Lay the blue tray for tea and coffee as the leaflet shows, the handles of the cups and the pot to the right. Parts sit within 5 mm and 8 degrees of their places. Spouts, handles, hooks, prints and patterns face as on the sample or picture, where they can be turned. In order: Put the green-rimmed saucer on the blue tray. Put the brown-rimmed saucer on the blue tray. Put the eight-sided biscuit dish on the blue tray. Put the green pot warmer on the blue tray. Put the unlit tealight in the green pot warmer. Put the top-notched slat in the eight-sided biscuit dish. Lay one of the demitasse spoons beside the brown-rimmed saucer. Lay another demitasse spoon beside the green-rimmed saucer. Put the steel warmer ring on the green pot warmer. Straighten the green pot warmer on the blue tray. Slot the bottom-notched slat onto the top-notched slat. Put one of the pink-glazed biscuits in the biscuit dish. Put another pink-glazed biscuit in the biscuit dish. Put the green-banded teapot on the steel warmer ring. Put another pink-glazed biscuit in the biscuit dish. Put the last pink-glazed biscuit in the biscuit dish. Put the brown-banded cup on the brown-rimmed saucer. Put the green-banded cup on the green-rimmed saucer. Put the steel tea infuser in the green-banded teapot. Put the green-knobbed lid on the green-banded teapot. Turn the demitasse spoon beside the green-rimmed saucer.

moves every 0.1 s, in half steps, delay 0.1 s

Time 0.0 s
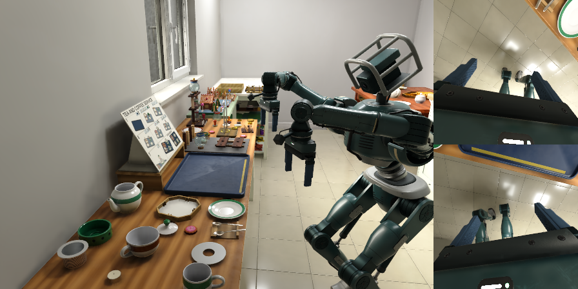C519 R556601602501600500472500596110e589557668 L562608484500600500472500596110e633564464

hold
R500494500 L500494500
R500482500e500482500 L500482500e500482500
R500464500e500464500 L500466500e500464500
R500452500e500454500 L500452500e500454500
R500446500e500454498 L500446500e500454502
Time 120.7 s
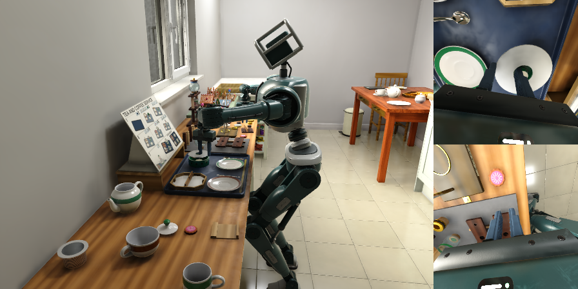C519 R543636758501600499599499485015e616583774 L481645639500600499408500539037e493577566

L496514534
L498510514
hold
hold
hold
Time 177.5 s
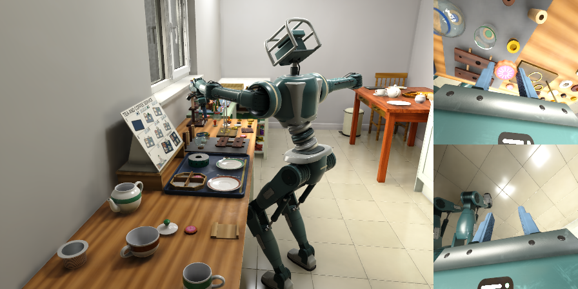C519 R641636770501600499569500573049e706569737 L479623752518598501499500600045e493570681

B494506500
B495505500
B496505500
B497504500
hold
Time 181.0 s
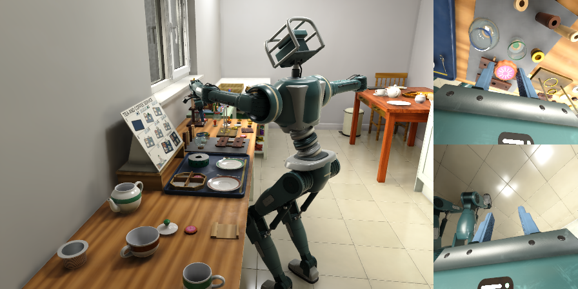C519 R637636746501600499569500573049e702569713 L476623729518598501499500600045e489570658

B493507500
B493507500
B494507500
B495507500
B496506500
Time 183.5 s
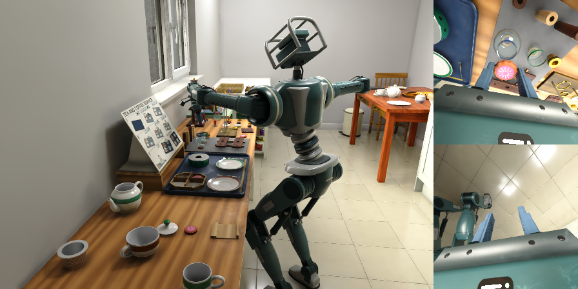C519 R635636733501600499569500573049e700569699 L474624713518598500502500600045e484570640

L482522391500526498500
L484522393498526498500
L482522391498526498500
L482522391498526498500
L482522393498526498500
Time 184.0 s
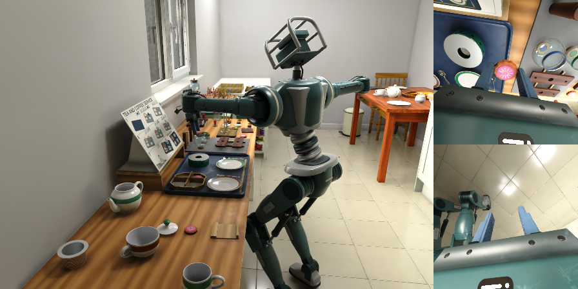C519 R635636733501600499569500573049e700569699 L468630681518598496527499596045e469572612

L484522393498524498500
L482522393498524498500
L482520393498526498500
L482520395498526498500
L482522395498524500500
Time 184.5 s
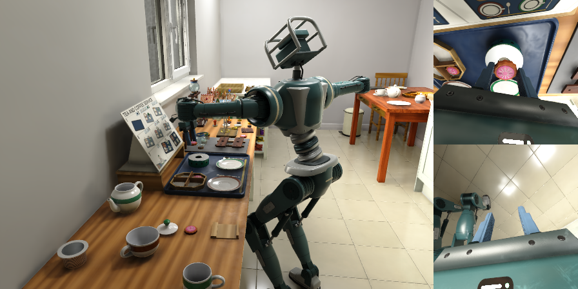C519 R635636733501600499569500573049e700569699 L464636652518598491549499587045e466575586

L482522395500524500500
L482520395500526498500
L482520395498526500500
L482522395498524500500
L482522397498524500500
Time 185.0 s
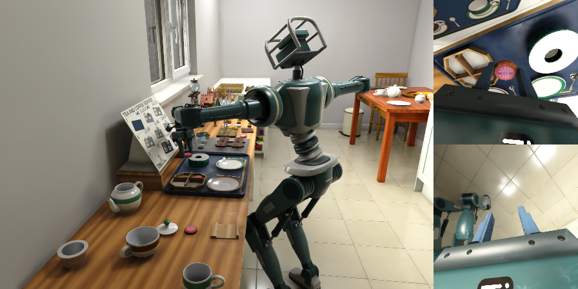C519 R635636733501600499569500573049e700569699 L459642623515598487568499573045e472576562

L485526406498522500500
L487530420498520498500
L490530445498514500500
L493526471498508500500
L497516490
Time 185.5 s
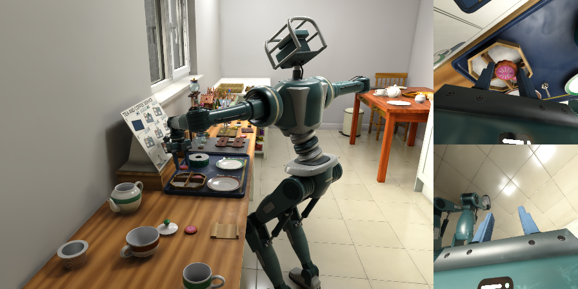C519 R635636733501600499569500573049e700569699 L456649603513598483580499561045e480575547

L500506498500500500500
hold
L500498500
hold
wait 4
L498510500
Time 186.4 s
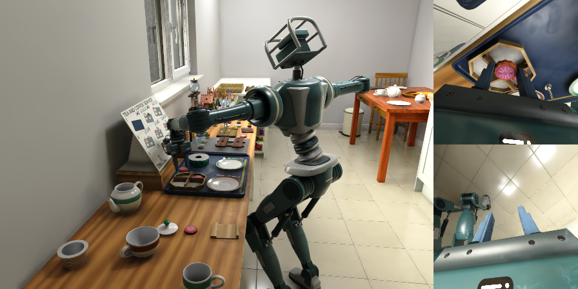C519 R635636733501600499569500573049e700569699 L456650602513598483580499560045e480576547

L498522502
L500530502500500498500
L500534500
L500530500
L500526500
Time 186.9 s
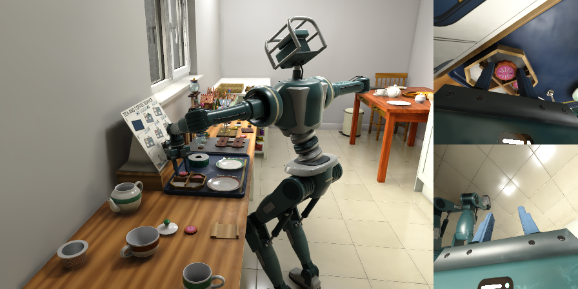C519 R635636733501600499569500573049e700569699 L455657602514598483580499560045e479577549

L500520500
L500514500
hold
L500502500
hold
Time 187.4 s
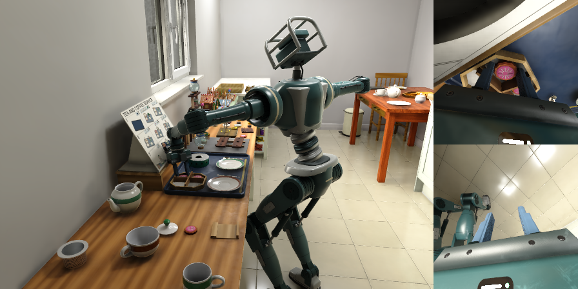C519 R635636733501600499569500573049e700569699 L456661602514598483580499560045e478578550

hold
hold
L500500500500500500504
hold
hold
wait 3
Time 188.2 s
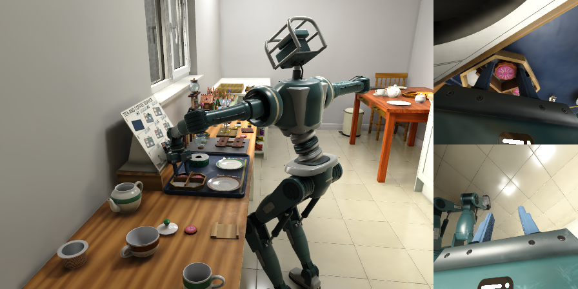C519 R635636733501600499569500573049e700569699 L456661602514598483580499560049e478578550

hold
hold
L500476500
L500448498
L498430498
L494422495502496500540
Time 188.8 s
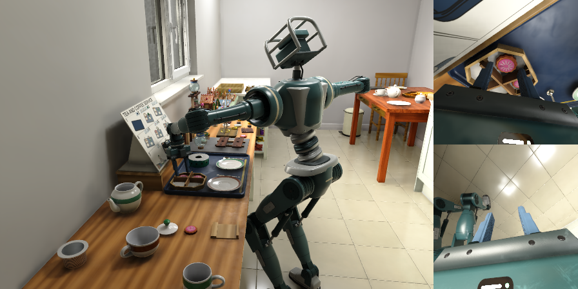C519 R635636733501600499569500573049e700569699 L456654602514598483580499560049e479577548

L488420484502490500540
L479422471502482502540
L467430458502474502540
L458440449502468504540
L456452445504466504540
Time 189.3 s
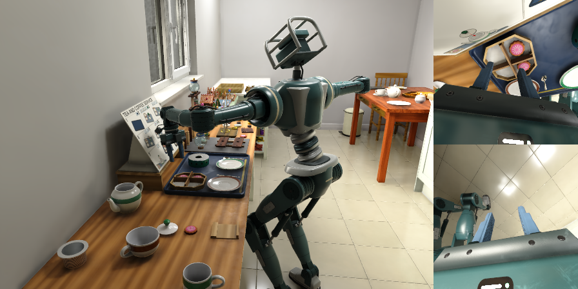C519 R635636733501600499569500573049e700569699 L450633595515598488569499572052e484574541

L454458444504464504535e518504480
Re502500502 L452460444502464504500e514506485
L452460444502464504500e509504489
L452460442501464506500e507500493
L454464442501464506500
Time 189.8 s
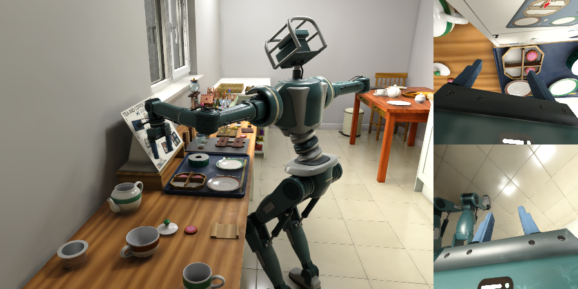C519 R635636733501600499569500573049e700569699 L437622580513599495542499591092e489574537

L454462444501466506500
L452462442499466506500
L452466442499464506500
L452476444499464506500
L452496442499466506500
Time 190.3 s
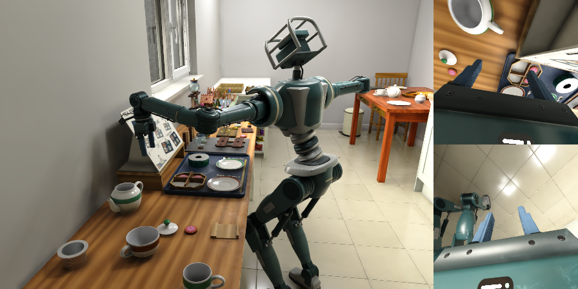C519 R635636733501600499569500573049e700569699 L425612564509600500509499600092e488573537

L452516442499466506500
L450532442499464508500
L450544442497464508500
L454552442497466506500
L456556447497468506500
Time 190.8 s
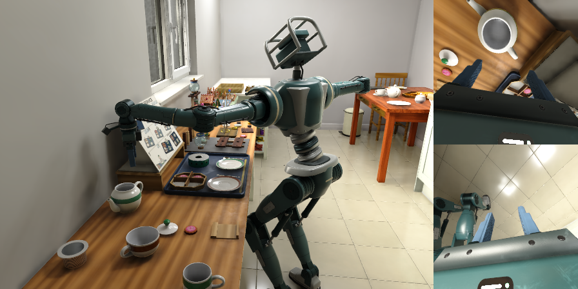C519 R635636733501600499569500573049e700569699 L412619548504600502477499597092e485573541

L463552455497474506500
L472544467498480504500
L484526482
L495510493498496502500
hold
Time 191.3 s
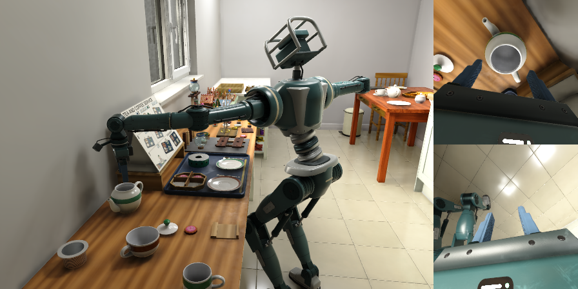C519 R635636733501600499569500573049e700569699 L405630539501600501459500591092e479574548

hold
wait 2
L500500502
L500502502
hold
hold
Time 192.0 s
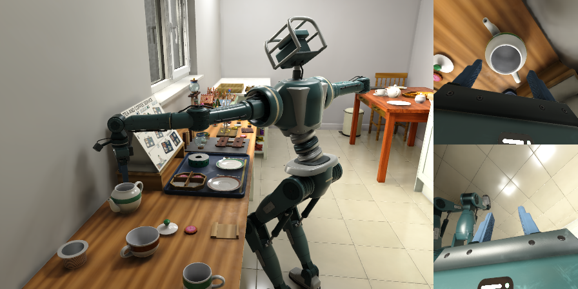C519 R635636733501600499569500573049e700569699 L405630539500600500459500591092e479574548

hold
L500514500502500500500
L500530500
L500538500
L500536500
